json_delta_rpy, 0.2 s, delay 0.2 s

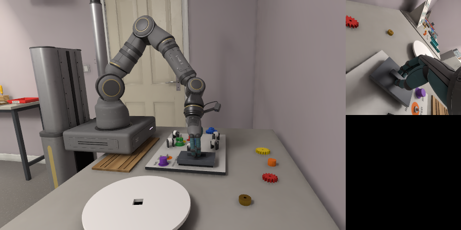R 416 -120 49, 1 4 -100, 1 -100 -4, 12, tips 12 25 105, 20 49 105, 6 49 105. Base. Camera 514 -754 319, -25 94 -22, 97 25 -5

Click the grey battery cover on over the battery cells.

{"arm": {"position": {"x": 1.8, "y": 0.1, "z": 11.8}, "grip": 0.23, "thumb": {"thumb_x": -0.1, "thumb_y": -2.3, "thumb_z": 0.0}, "index": {"index_x": 0.1, "index_y": 2.0, "index_z": -0.1}, "middle": {"middle_x": -0.1, "middle_y": 2.1, "middle_z": -0.1}}}
